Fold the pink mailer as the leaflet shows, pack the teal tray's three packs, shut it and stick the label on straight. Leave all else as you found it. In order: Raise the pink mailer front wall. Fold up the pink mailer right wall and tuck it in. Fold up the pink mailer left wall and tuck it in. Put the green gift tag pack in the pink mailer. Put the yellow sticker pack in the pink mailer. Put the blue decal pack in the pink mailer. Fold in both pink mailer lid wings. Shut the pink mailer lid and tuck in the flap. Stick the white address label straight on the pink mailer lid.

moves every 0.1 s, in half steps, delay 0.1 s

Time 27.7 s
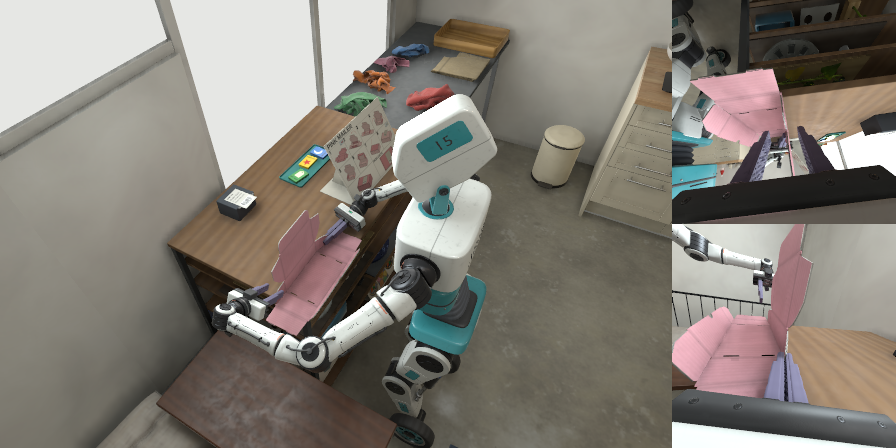C547 R473835544430521432430499572002e591799601 L433820478540555573413500548049e474779396

L498502501500500500500
hold
L500500500
L503502505500500500490
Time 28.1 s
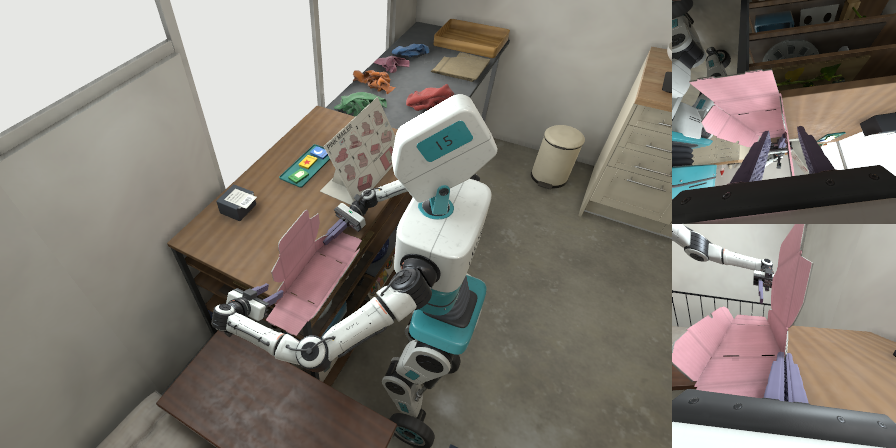C547 R473835544430521432430499572002e591799601 L433820478540555573413500549049e474779397

L516522532
L533544562500502500479
L539552575
L537548571500502500478
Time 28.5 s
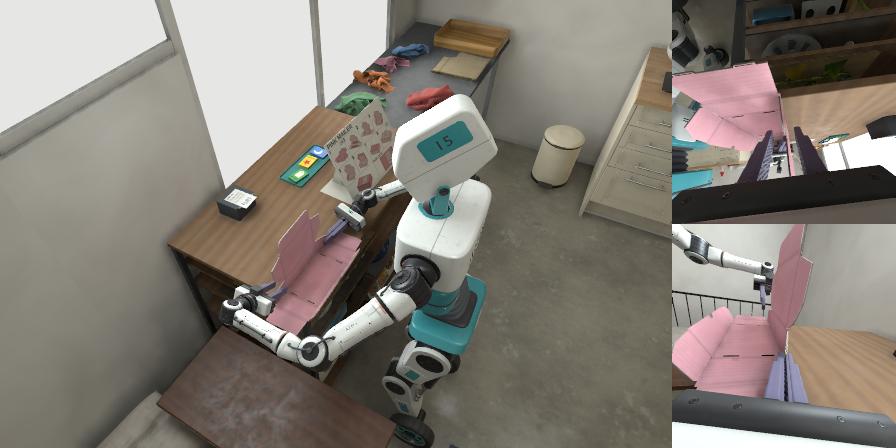C547 R473835544430521432430499572002e591799601 L438827487541555572413500549029e474782399

L533540557
L525530541
L513518523
L504508509500498500484
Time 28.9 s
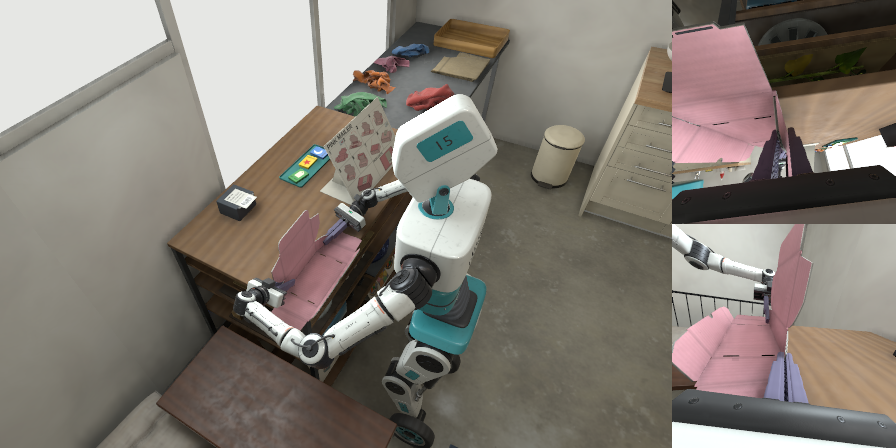C547 R473835544430521432430499572002e591799601 L445835499542555572413500550016e475788404

hold
hold
hold
R500502500503500501518
L500500500500502500500
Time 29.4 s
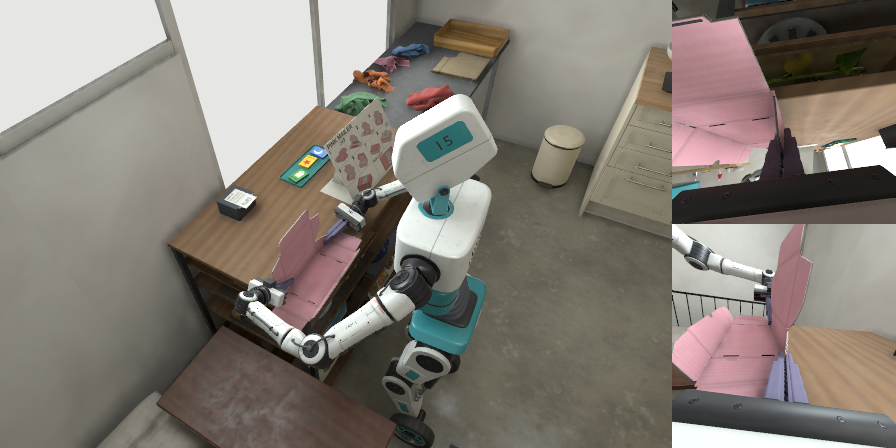C547 R473835543430521432430499572002e591799601 L445835499541555573413500549002e475788403

hold
R498500501
R502498503503500498535
R518494517513498487500
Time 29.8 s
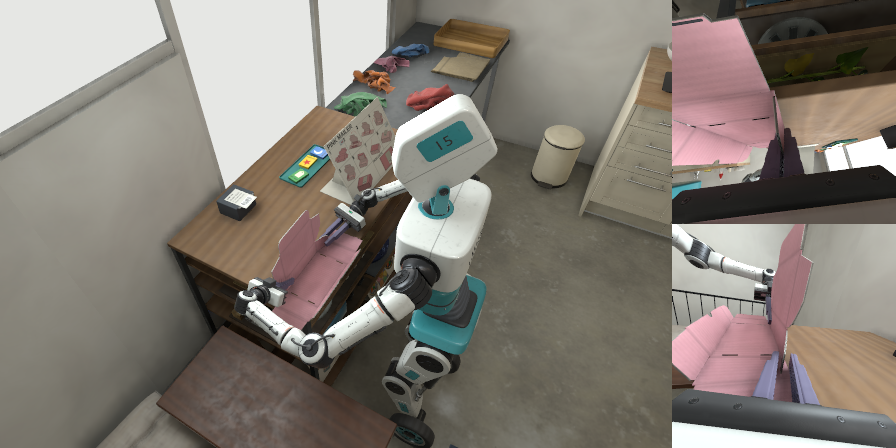C547 R473835544430522432430498572041e591798602 L445835499542556572413501550002e475788404

R534490530524498477535
R538490537531498470500
R538494533533496466526e489398538 L498500501
R533498524534496464500e478416524 L490500507
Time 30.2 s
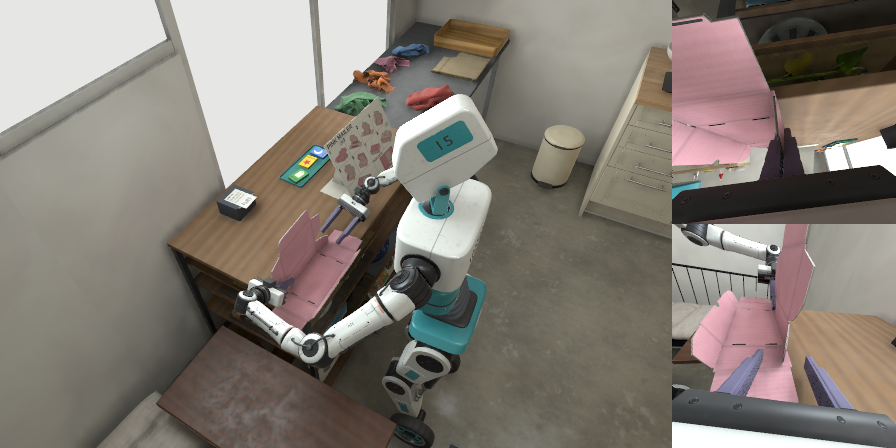C547 R481833551439550439428498570096e591777612 L445835499542556572413501550002e475788404

R530502516535496463531e467432515 L479500511501498502500
R532506505538494463500e455440508 L475500516
R539508494538494463500 L472500516501496502500
R541508490536496464500 L473502518
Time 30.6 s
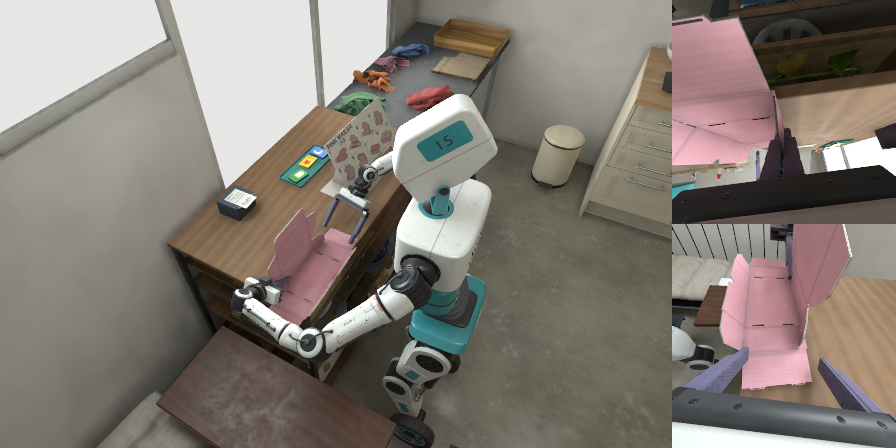C547 R487834552456576452425499567127e585766614 L440835502541555572413500549002e473788408

R537506488534496468500 L475500516
R513504472522502479500 L485500510501498502500
R479502461507506493500
R445500488502504499500
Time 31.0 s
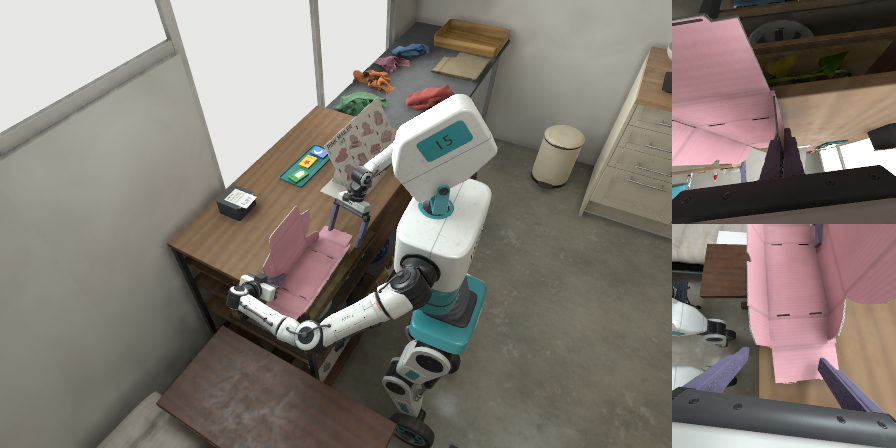C547 R492835547473591469425500566127e572760612 L436835504540556573412500547002e471788414

R419500526
R424498533499506498500
R443500518500508500500
R458498494499488503500
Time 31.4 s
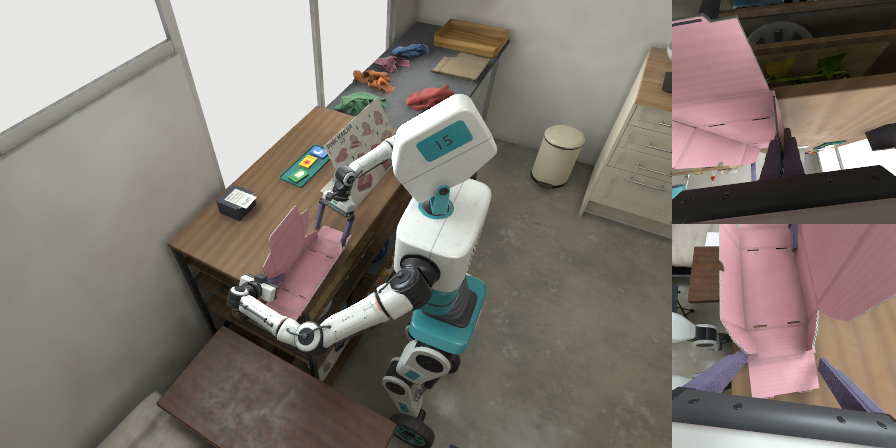C547 R476835551473592471428501569127e559761607 L436835504538556573411500546002e471788413

R470500476498466504483
R491500472499462506500
R513498472502470506460
R519498474503484505460
